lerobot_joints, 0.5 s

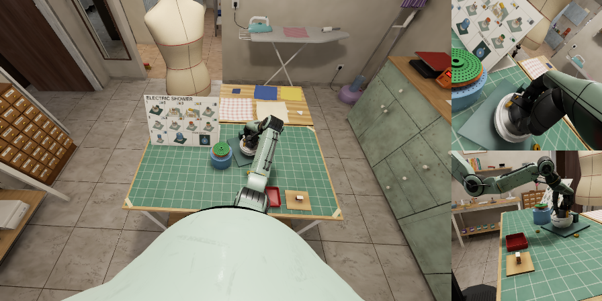R joints 17 30 75 23 -75 -39, 734 -107 976, -1 0 -100, 93 36 -1, 47, tips 20 22 149, 31 88 150, 8 89 150, -13 48 80. Torso joints 780. Camera 103 3 1750, 58 3 -81, 5 -100 0
{"j1.pos": 17.1, "j2.pos": 29.6, "j3.pos": 74.5, "j4.pos": 22.5, "j5.pos": -75.1, "j6.pos": -38.6, "grip.pos": 41, "thumb_x.pos": 19.8, "thumb_y.pos": 21.8, "thumb_z.pos": 148.8, "index_x.pos": 30.7, "index_y.pos": 88.1, "index_z.pos": 150.0, "middle_x.pos": 8.4, "middle_y.pos": 88.6, "middle_z.pos": 150.0, "ring_x.pos": -13.4, "ring_y.pos": 48.4, "ring_z.pos": 79.6, "t1.pos": 779.9}

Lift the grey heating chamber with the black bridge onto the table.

{"j1.pos": 17.1, "j2.pos": 29.6, "j3.pos": 74.5, "j4.pos": 22.5, "j5.pos": -75.1, "j6.pos": -38.6, "grip.pos": 26, "thumb_x.pos": 20.7, "thumb_y.pos": 35.0, "thumb_z.pos": 146.9, "index_x.pos": 29.9, "index_y.pos": 82.5, "index_z.pos": 149.1, "middle_x.pos": 8.4, "middle_y.pos": 82.2, "middle_z.pos": 148.1, "ring_x.pos": -13.4, "ring_y.pos": 48.4, "ring_z.pos": 75.6, "t1.pos": 779.9}
